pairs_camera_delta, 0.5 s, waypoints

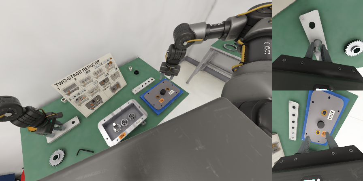R 205 -78 635, 0 57 82, 94 29 -20, 52. L -489 234 580, 0 56 83, 17 81 -56, 24. Base. Camera 665, 0 -57 -82

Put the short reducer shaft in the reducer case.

R: position x=+0 y=+0 z=+0 | L: position x=+0 y=-13 z=-19 grip=-23 | base forward=+0 left=+0 turn_left=+0.0
